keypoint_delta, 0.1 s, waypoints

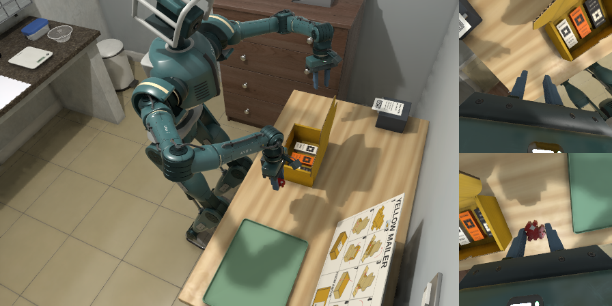R 81 1029 758, 12 99 -7, -45 -1 -89, 38. L 281 943 1157, 5 98 -17, -96 0 -27, 33. Base. Camera 1153, -6 75 66, 100 8 0

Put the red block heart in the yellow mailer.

R560490580499500495501500505 L500500500 B500500500
